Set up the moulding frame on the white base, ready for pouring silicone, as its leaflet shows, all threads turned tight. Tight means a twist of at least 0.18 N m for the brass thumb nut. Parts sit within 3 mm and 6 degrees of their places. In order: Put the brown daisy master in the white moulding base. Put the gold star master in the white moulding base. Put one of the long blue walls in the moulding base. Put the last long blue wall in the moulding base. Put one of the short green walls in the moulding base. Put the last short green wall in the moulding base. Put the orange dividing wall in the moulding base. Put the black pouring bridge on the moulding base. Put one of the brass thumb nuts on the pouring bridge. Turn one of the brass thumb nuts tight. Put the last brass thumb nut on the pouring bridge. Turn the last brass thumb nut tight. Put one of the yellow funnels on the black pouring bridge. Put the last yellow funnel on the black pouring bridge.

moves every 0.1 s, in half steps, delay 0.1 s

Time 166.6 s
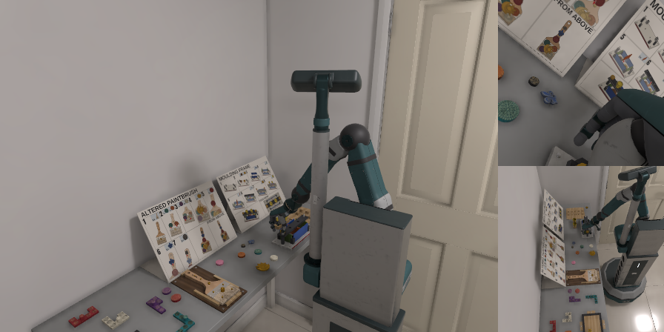C519 R527697588500600500431500572016t516525625i515569626m506543574e588575529

R542500486499506501500t498499500
R533500513500510500500
R522500524499508499500
Rt499499500
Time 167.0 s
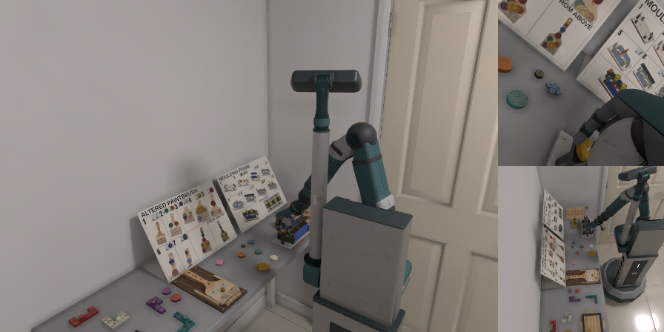C519 R533697586500600500434499575015t516526625i518568626m506543574e591574527

R518500516500504500500i496500500
Ri495500499
Ri494500499
R518502516
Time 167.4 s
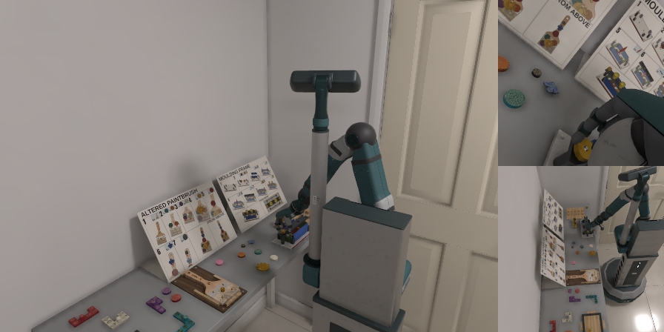C519 R533697586500600500434500575015t515526625i519568626m506543574e591574527

R517500522500506500500i493500499
R519500523
hold
Ri493501500
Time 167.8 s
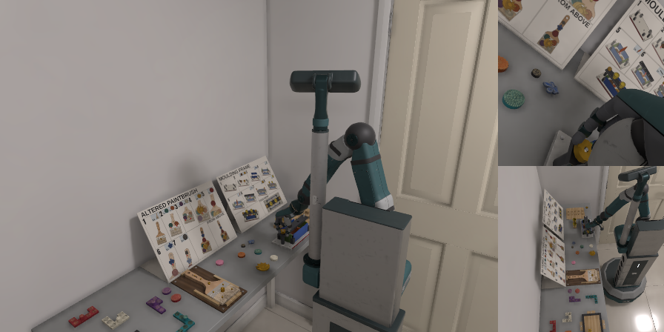C519 R532697586500600500434500575015t515526625i518567625m506543574e590574528

Ri492501500
R520500519
R518500514500504500500i492502500
R514500503500500500500
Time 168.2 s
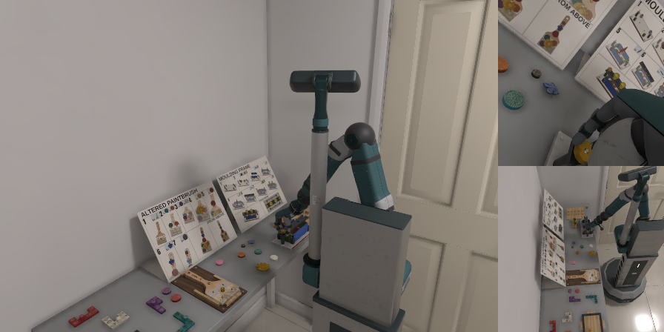C519 R532697586500600500434500575015t515525625i517567625m506543574e590574528

R510500496500498500500i493502499
R505500490500498500500i494501499
R503500489500498500500
R506500489
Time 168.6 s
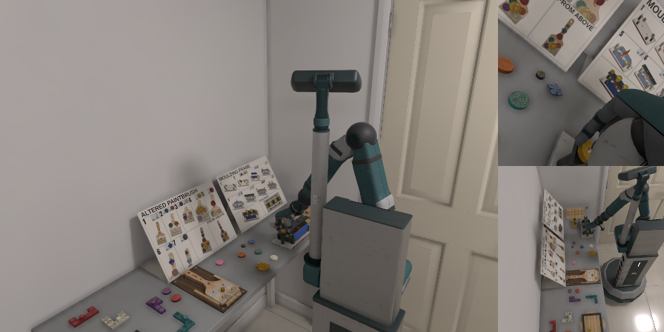C519 R532697584499600500432500573017t515525625i514571626m506543574e591574526

R509500498500502500500i495497499
R509500513500506500500i497497499
R512500522500506500500i500498499
R514500525499506499500
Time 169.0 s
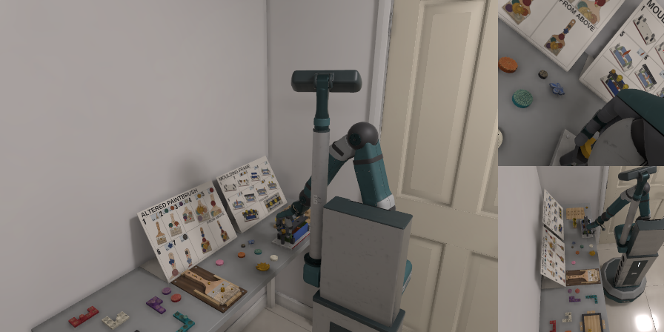C519 R532697584499600500433500574015t515525625i515567625m506543574e591574526

R516500526500506500500
R516500526500506500500
R516500523i496505501
R517498522i495507501
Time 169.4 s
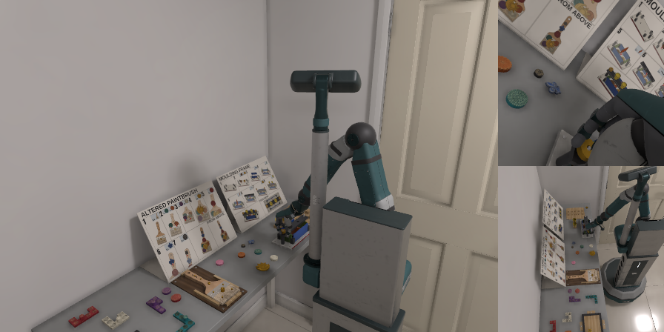C519 R532697585500600500434500575013t515525625i518563624m506543574e591574527

Ri494509501
Ri494510501
Ri493511501
Ri492512501
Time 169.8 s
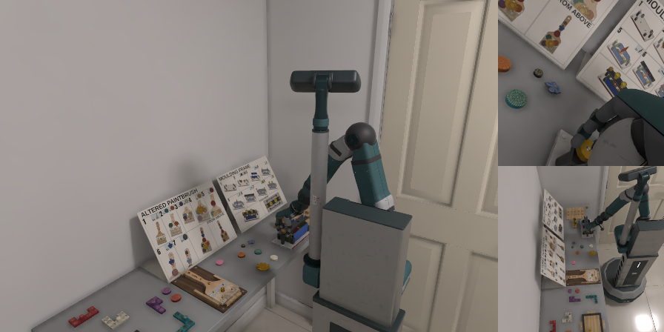C519 R532697585500600500434500575013t515525625i519563624m506543574e591574527

R516500526i491513501
R514500528i491513501
Ri490515501
R517498528i490517501
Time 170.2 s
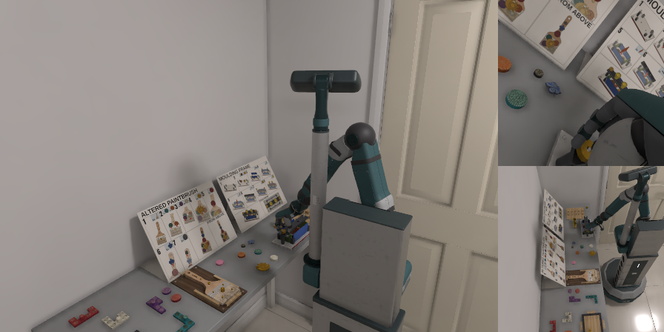C519 R532697585500600499434500575012t515525625i518562624m506543574e590574528

Ri489518501
Ri488519501
R517498528i487520501
R514498530i487521501
R513498532i487523501
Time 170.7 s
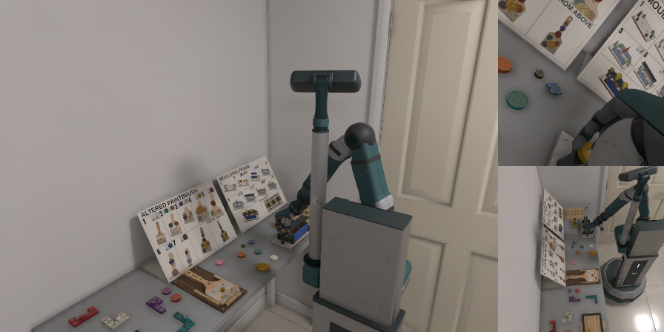C519 R531697585500600499434501575012t515525625i516561624m506543574e590575528

Ri487525500
Ri487528500
Ri486530500
Ri486531500
Ri486533499
R513498532i486534499
